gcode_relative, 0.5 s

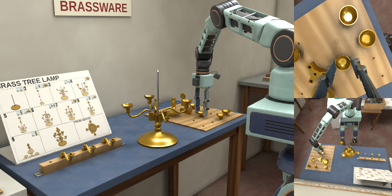R 544 -393 34, 0 0 -100, -95 33 0, 46. Base. Camera -206 958 460, 61 -76 -23, -78 -63 -1

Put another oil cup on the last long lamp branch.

G91 G1 X-1.2 Y11.3 Z22.2 A-0.5 B-0.2 C-0.5 S34.4
